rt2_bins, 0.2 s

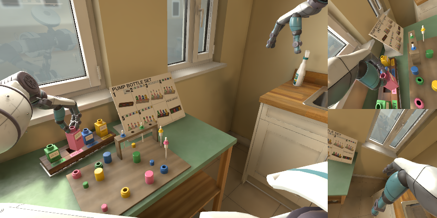R 706 -281 1320, 0 0 -100, 100 0 0, 119, tips 21 -14 152, 30 130 154, 6 130 155. L 766 627 1036, 3 -2 -100, -84 54 -4, 13, tips 21 -42 153, 34 -78 155, 9 -73 154. Base. Camera 36 400 1455, 86 -21 -46, -24 -97 -2

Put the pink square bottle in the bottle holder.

0 128 128 128 128 128 128 0 128 128 128 128 128 128 128 128 128 143 142 124 128 129 85 255 128 128 128 128 128 128 128 128 128 128 128 128
